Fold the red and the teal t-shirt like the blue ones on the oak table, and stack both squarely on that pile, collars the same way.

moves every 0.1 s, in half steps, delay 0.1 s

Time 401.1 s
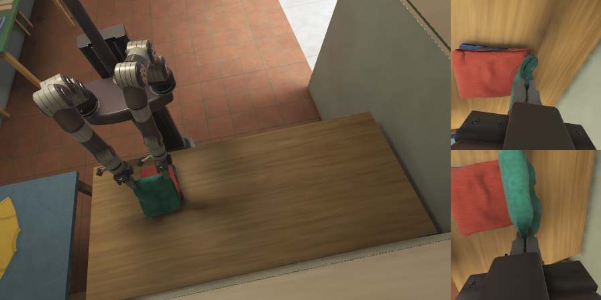C564 R371766333520593469529464411008e348647370 L409768345501593463528464411007e407649395

R492514522493498498500e508510494 L493516521492500499500
R490518526492498496500 L492516525492500499500
R492518525492500496500 L490518526493500498500
R492518522492500496500 L492520525492500499500
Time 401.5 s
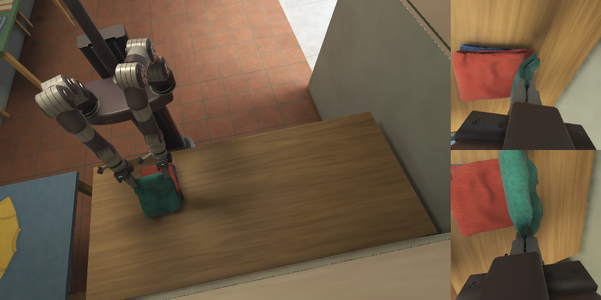C564 R370768336521592466529461413008e350649369 L408770348502591459528461413007e407652396

R490518523493498495500 L493518523492500499500
R492516525493498495500 L492518525492500499500
R490516526492500496500 L492518525492500499500
R490518526492500496500 L492518525493500498500
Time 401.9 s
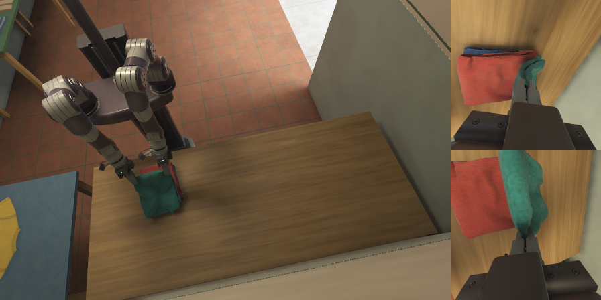C564 R369773341525589461528455415008e352653368 L406774353502589454528455415007e405655395

R492518525492498496500 L492518525493500498500
R490520523493500498500 L492522522492500496500
R490524523494500499500 L492524522492500496500
R492526522492500499500 L492526522495500497500
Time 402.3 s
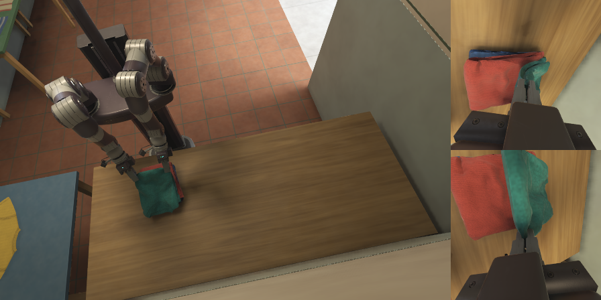C564 R367778347527586456526450418008e356660367 L405780359504586449527450418007e403660394

R492526522492500499500 L492526522495498497500
R492526522494500499500 L493528523493498495500
R493526523494500499500 L492526522493498495500
R490526523492502499500 L490526523495498497500
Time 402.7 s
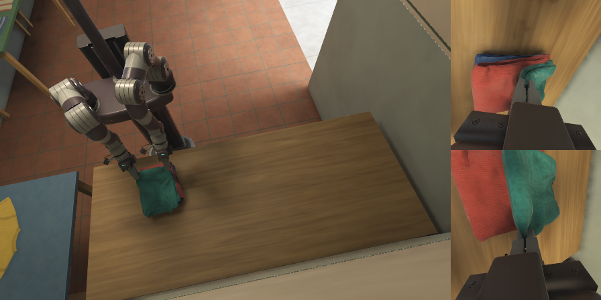C564 R365784351527584452526446420008e361669367 L403786363507583445526445420007e399668392

R490524523492500499500 L490526523495498497500
R492522519494500499500 L492524519
R495522517 L495522517498500497500
R494522515497502500500 L496522514498500497500
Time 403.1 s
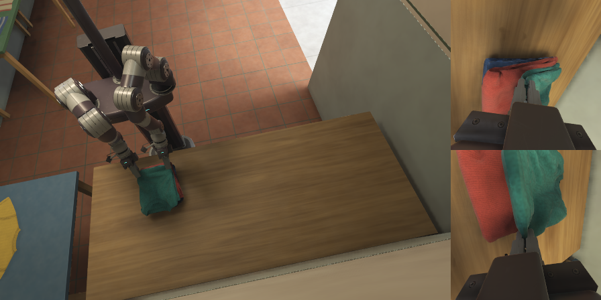C564 R364790356527581448525442423008e366680368 L402792368510581442525442423007e394676391

R496520514 L496520514499498498500
R494520515498500501500 L494520515499498498500
R496518514498500501500 L494520515499498496500
R498510510498500501500 L498512510
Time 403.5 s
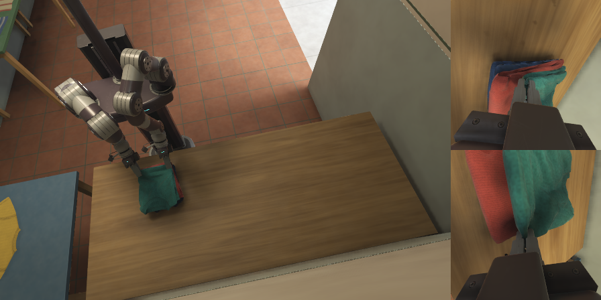C564 R363795358527580447525441423008e369687370 L401797371512580441525441424007e390682391

R498502504
L498498501
hold
hold
hold
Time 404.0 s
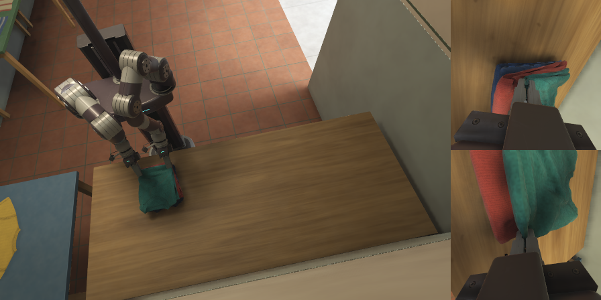C564 R363797359526580446525441424008e370689371 L400798372513580441525440424007e389684391

R498500507 L498500504
R498500510 L496500508e501500507
R496500511 L496502511501500502500e500500513
R496502511e504504502 L496502514e498500514
R496502511e508508501 L494502512e498500510
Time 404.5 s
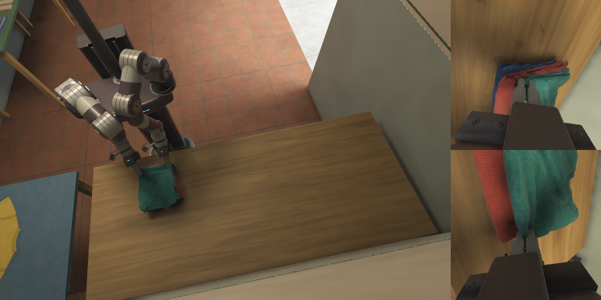C564 R362797361526580446525441424008e371690372 L400799373513580442525441424007e388684393

R496502511500500500500 L496502511
hold
hold
R500498503
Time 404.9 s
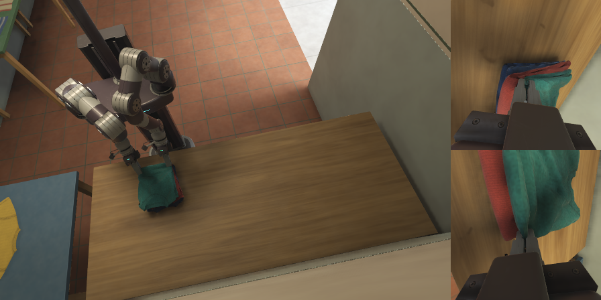C564 R362798362526580446525441423008e372691373 L399799375513580442525441423007e387685394

hold
R500498503500500500500
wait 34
R498498504 L498498504
R498500507 L498500507
R498500507 L498500507
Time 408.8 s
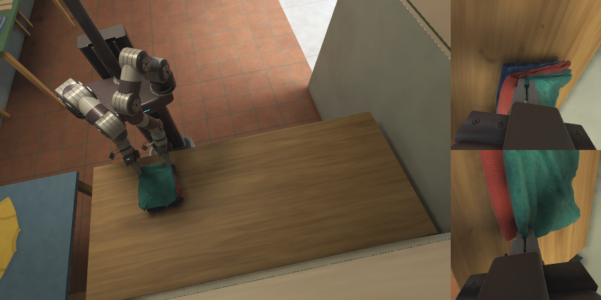C564 R362798363526580447525441423008e372691373 L399799375513581442525441423007e387685395

R498500507 L497500505
hold
R500498500500500500500 L498498501500500500500
hold
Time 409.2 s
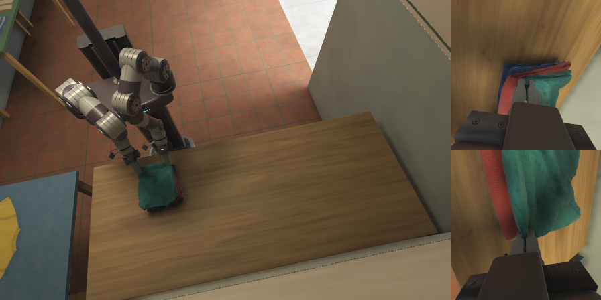C564 R361798363526580446524441423008e373692374 L399800376513581442525441423007e387685395

R500498503
hold
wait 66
R499496506503498500526 L500496503501502504527
R499492508507496499530 L497492505503506510531
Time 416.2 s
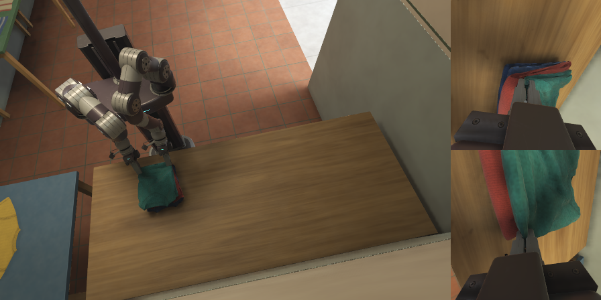C564 R361798363526580446524441423008e373692373 L399800376513581442525441423007e387685395

R497488512512494498500 L494488512506508513500
R495484517513494497500 L495482517508508514500
R494482518512496498500 L495480517509506511500
R494480518510498500500 L495480517506504508500
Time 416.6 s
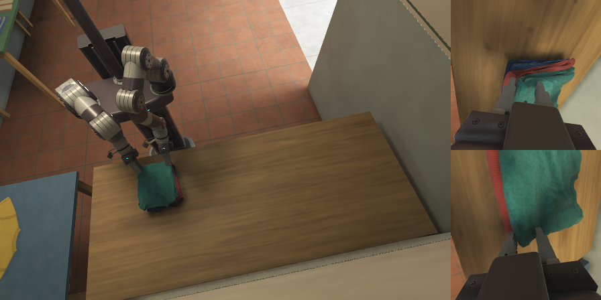C564 R361796365528584453526446420038e369687370 L399798377504583445526446420038e394681394

R494480515510500500500 L495482517507502505500
R494482515510500500503 L496482514507502505500
R494482515508498501500 L496482514508502507500
R496478514508498501507 L496478514508502507507
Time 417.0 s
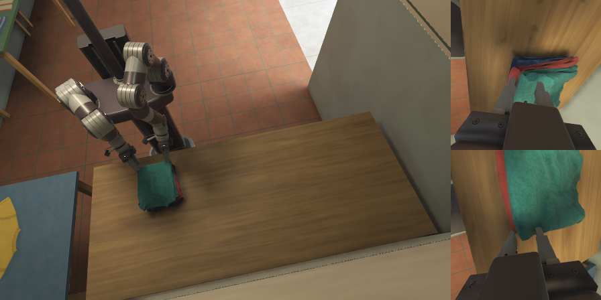C564 R360792369529587461527453416038e366681368 L398793381497587450527453416038e397675395

R498466507511500501500 L498464507509500505500
R502450499512500503512e460414514 L499450498511500501505
R502444496511500504500e451402529 L500444497513500500500
R502446496511500504500 L500444497512498503500
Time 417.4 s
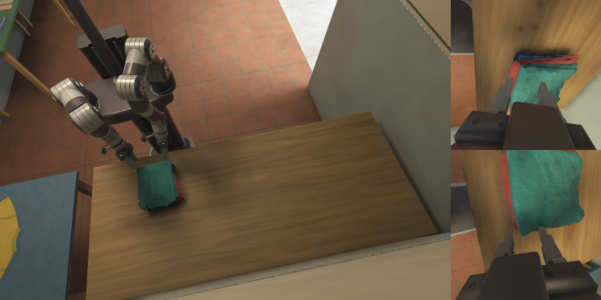C564 R359786370528590467528459413050e361668369 L397787382494589456528459413050e400664398

R502468499508500504500e474446518 L502466499
R500490500e490482510 L502490499503500500500
Re498496504
hold
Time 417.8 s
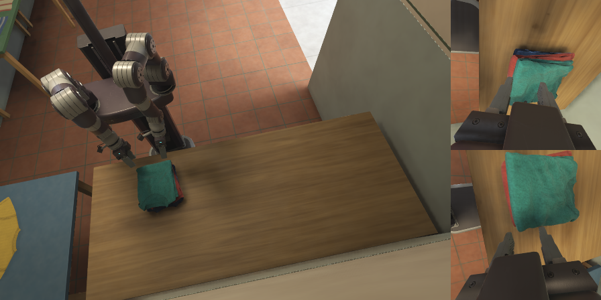C564 R359777369526593473530466411050e354656374 L397778381493592462529465411049e401655402

hold
hold
R505496493504514499504 L506492495502512493503
R510494487512528498508 L516486488506526485505
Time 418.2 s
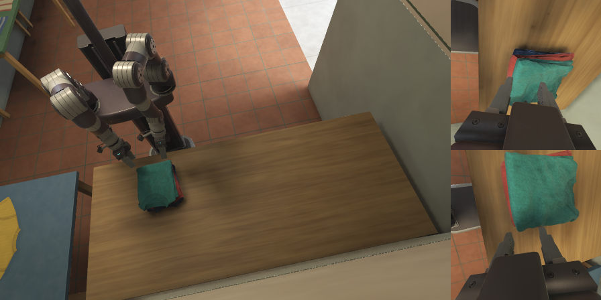C564 R359777369526593473529466411050e354656374 L397778381493592462529466411049e401655402

R512492483513532497500 L520482484506530482500
R510490484513532497503 L520480484507530484503
R510488484513532497500 L520480487506530485500
R510486484512532498504 L520478489507530487500
